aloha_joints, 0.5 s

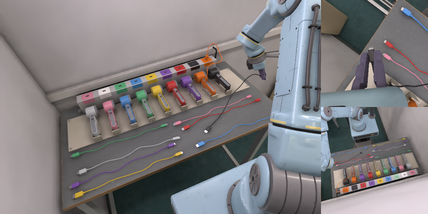R joints 36 44 8 96 -62 66 -65, 464 -354 116, -34 -38 -86, -73 68 -1, 11. Torso joints 527. Base. Camera 18 260 640, 65 -19 -73, -36 -93 -8
[0.629, 0.772, 0.136, 1.673, -1.082, 1.159, -1.135, 0.15, 0.527, 0.000, 0.000, 0.000]

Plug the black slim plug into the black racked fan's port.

[0.789, 0.765, 0.344, 1.607, -0.694, 1.046, -1.045, 0.00, 0.527, 0.000, 0.000, 0.000]
